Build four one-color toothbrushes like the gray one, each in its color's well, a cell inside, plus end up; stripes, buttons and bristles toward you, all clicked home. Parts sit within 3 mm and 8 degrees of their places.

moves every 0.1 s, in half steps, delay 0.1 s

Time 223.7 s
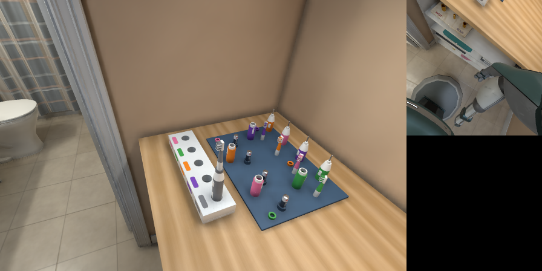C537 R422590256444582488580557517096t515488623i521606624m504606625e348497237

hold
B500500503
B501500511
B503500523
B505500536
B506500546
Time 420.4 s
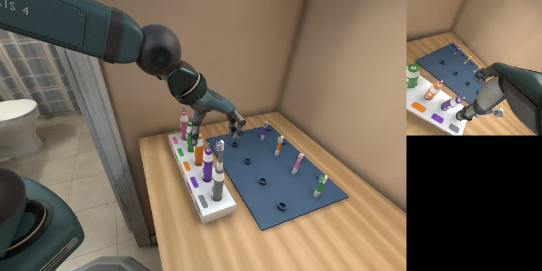C537 R509572349501600497593500536077t515501625i521593626m504594625e405495310

R583492531481472491500t500512500i500489500m500488500
R578500529482472490500t500513500i500488500m500488500
R572506527482472487500t500511500i500488500m500488500
R567512524482472487500t500509500i500488500m500488500
R562518523484472485500t500509500i500489500m500489500
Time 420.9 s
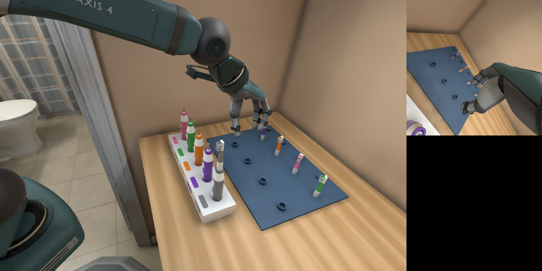C537 R531572357513598482581501559042t515518625i521575626m504575625e423500317

R561522522483474483500t500509500i500494500m500495500
R559526521483474483500t500504500i500496500m500496500
R556528521483474483500t500504500
R556532521483476480500t500503499i500496499m500497499
R558536519485476478500t500501500i500499500m500499500
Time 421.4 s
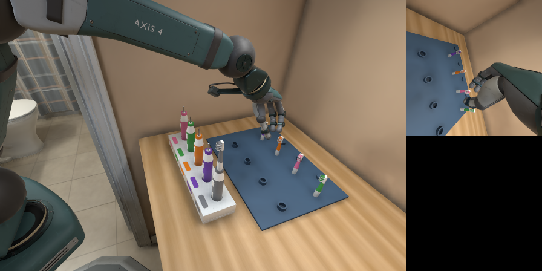C537 R548578362533590472564501577024t515527625i521565626m504566625e436506323

R561542519484478475500t500501500
R560548516484480475500
R549548508488486481500i500501500
R530544503494492489500
R514524499
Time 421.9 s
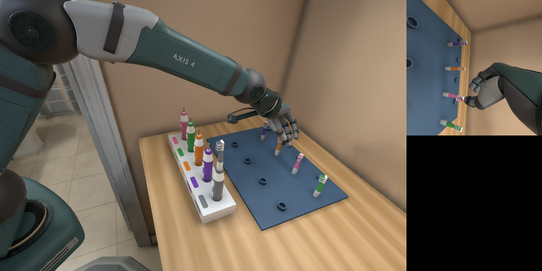C537 R562589366553579469550500587022t515528624i521565626m504565625e446512326

R503508500500500497500
hold
hold
R505516497
R511534494
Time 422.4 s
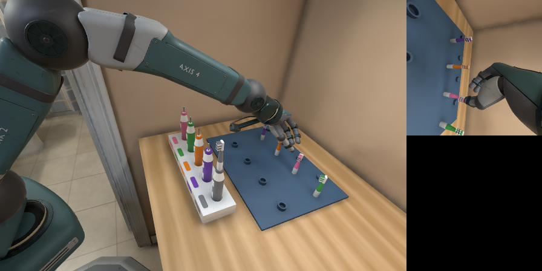C537 R564592366555577469549500587022t515528624i521565626m504565625e449514327

R516550491500502500500
R518558489
R518558489500502500500
R515554489500502500500t500501500i500499500
R512542492500502500500t500505499i500496499m500498499
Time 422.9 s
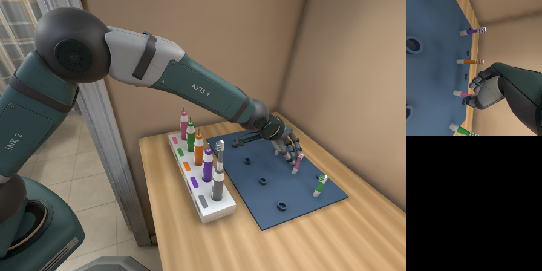C537 R568605364555577468550500586022t515528624i521565626m504565625e455520328

R508528494t500501500i500499500m500499500
R504514496t500504499i500498499m500498499
R501504499t500499500i500501500m500501500
Ri500500501m500499500
Rt500503501i500497501m500496501
Ri500496500
